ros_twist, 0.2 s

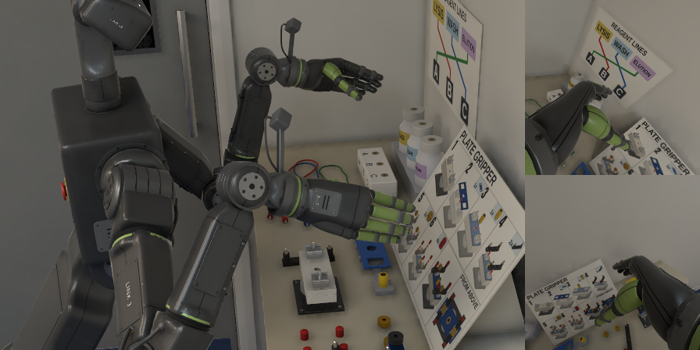R 370 -392 345, 67 51 -54, 64 -77 5, 96, tips 15 -12 123, 21 106 124, 4 106 125, -13 107 122, -28 104 102. L 564 91 328, 67 -65 -36, -68 -73 5, 96, tips 15 12 123, 21 -106 124, 4 -106 125, -13 -107 122, -28 -104 102. Base. Camera -58 -1398 967, 22 86 -46, 96 -28 -6

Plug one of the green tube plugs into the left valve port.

right_twist: {linear: {x: 0.000, y: 0.000, z: 0.000}, angular: {x: 0.00, y: 0.00, z: 0.00}}
right_gripper: {position: 0.096}
right_thumb: {thumb_x: 0.000, thumb_y: 0.000, thumb_z: 0.000}
right_index: {index_x: 0.000, index_y: 0.000, index_z: 0.000}
right_middle: {middle_x: 0.000, middle_y: 0.000, middle_z: 0.000}
right_ring: {ring_x: 0.000, ring_y: 0.000, ring_z: 0.000}
right_little: {little_x: 0.000, little_y: 0.000, little_z: 0.000}
left_twist: {linear: {x: -0.001, y: -0.004, z: 0.000}, angular: {x: 0.00, y: 0.00, z: 0.00}}
left_gripper: {position: 0.096}
left_thumb: {thumb_x: 0.000, thumb_y: 0.000, thumb_z: 0.000}
left_index: {index_x: -0.010, index_y: 0.000, index_z: 0.000}
left_middle: {middle_x: 0.000, middle_y: 0.060, middle_z: 0.005}
left_ring: {ring_x: 0.000, ring_y: 0.035, ring_z: 0.005}
left_little: {little_x: 0.000, little_y: 0.005, little_z: 0.000}
cmd_vel: {linear: {x: 0.000, y: 0.000}, angular: {z: 0.00}}
